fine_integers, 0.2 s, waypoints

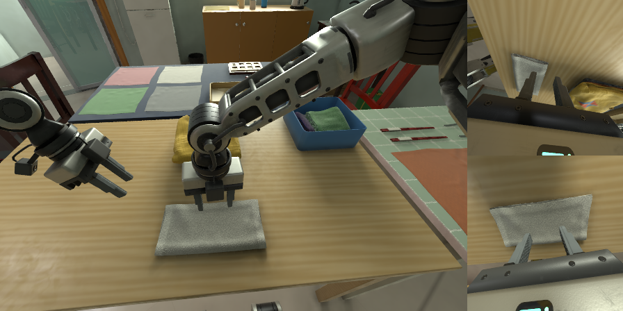R 345 12 851, -2 3 -100, 7 -100 -3, 56. L 392 215 889, -4 -40 -91, 100 -2 -3, 35. Base. Head -6 46. Camera 120 -8 1234, 69 -7 -72, -10 -99 0
34513,1156,85130,-31098,-1042,319,5564,39150,21468,88883,20240,19900,-4637,3468,0,0,0,-1013,7983

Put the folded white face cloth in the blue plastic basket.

34157,1826,85131,-31392,182,87,5564,39051,21899,89073,19969,19659,-4445,3468,-12,-1,-2,-1020,7982
